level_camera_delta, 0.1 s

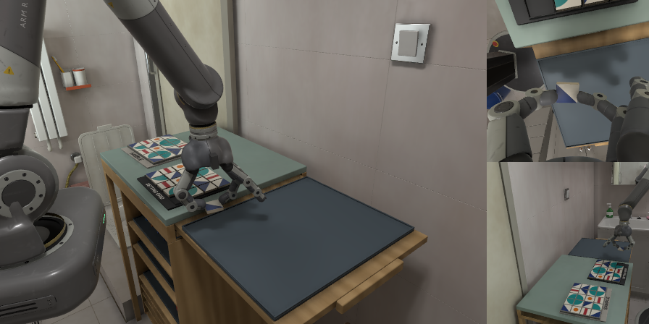R -88 436 732, 4 100 1, 92 -4 38, 32, tips 0 -30 158, 30 114 166, 0 26 160, -30 113 166. Base. Camera 1341, -1 41 91, 100 3 0

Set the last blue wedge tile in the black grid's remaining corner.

R465500540501490500485t500502499i500500500m500497499r500500500 B500500500
